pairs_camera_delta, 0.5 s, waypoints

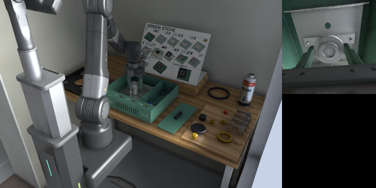R -37 -51 1454, 1 84 55, 83 30 -47, 67. Base. Camera 829, -1 -84 -55

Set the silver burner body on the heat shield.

position x=+0 y=+0 z=+0 rotation rx=-0.1 ry=+0.0 rz=+0.0 grip=+13
